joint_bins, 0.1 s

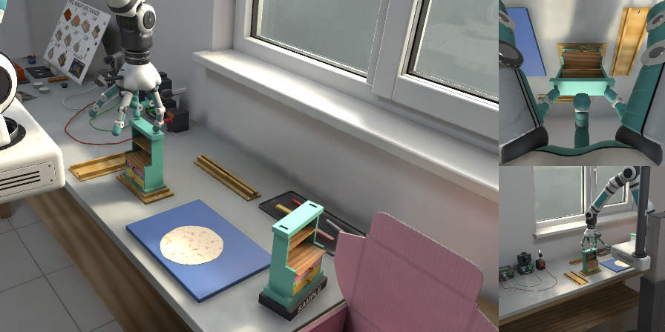R joints -25 16 126 0 38 -13, 440 174 966, 0 0 -100, 79 62 0, 114, tips 0 -122 125, 110 -35 131, 30 41 149, 13 -17 94, -48 -15 149. Torso joints 714. Base. Camera -51 -873 1461, 56 68 -47, 80 -60 7

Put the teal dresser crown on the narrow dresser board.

128 128 128 128 128 128 174 128 128 128 128 128 128 128 128 128 128 128 128 129 129 127 128 128 128 128
